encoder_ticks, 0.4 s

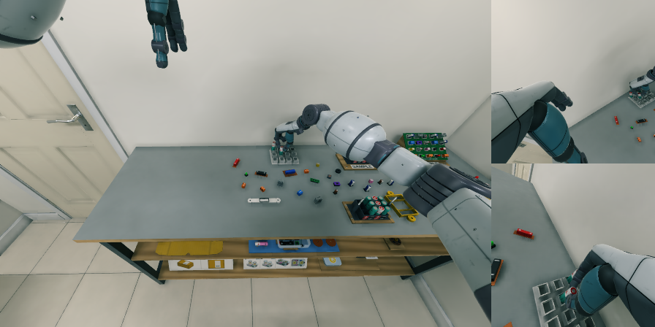R joints 83 36 -64 68 78 -54 -19, 899 -203 72, 0 0 -100, 74 67 0, 3, tips 21 41 153, 24 75 154, 9 54 90. L joints 111 42 -50 113 69 -111 57, 656 159 553, 0 0 -100, -100 0 0, 119, tips 21 14 152, 30 -130 154, 6 -130 154. Torso joints 496. Base. Camera 187 -1 647, 72 -1 -70, -2 -100 0
2997,2460,1318,2825,2930,1430,1837,3,21,41,153,24,75,154,9,54,90,3307,2528,1478,3335,2833,782,2700,119,21,14,152,30,-130,154,6,-130,154,496,0,0,2048

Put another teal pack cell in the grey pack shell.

3007,2468,1323,2842,2929,1413,1849,0,24,56,149,26,61,150,9,54,84,3307,2528,1478,3335,2833,782,2700,119,21,14,152,30,-130,154,6,-130,154,496,0,0,2048
